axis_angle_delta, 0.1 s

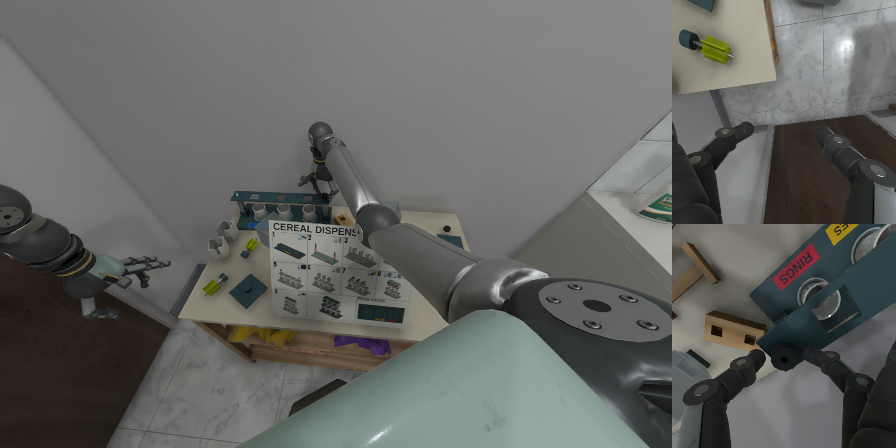R 738 -266 150, 0 -1 -100, 89 46 -1, 37, tips 0 -28 145, 23 104 128, 0 26 147, -23 104 128. L 554 333 174, 0 0 -100, -74 68 0, 60, tips 0 40 145, 23 -103 129, 0 -38 147, -23 -102 129. Base. Head -25 48. Camera 128 -32 710, 60 -28 -75, -42 -91 0

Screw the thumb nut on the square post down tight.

right position: -0.1 0.0 0.0; rotation: 0.01 0.02 1.00 25.0; thumb: 0.0 0.0 0.0; index: 0.0 0.0 0.0; middle: 0.0 0.1 0.0; ring: 0.0 -0.1 0.0
left position: 0.0 0.0 0.0; rotation: 0.85 -0.52 0.11 0.1; gripper: 6.1; thumb: 0.0 0.0 0.0; index: 0.0 0.1 0.1; middle: 0.0 0.0 0.0; ring: 0.0 0.0 0.0
base: 0.0 0.0 0.0
head: 0.2 0.0
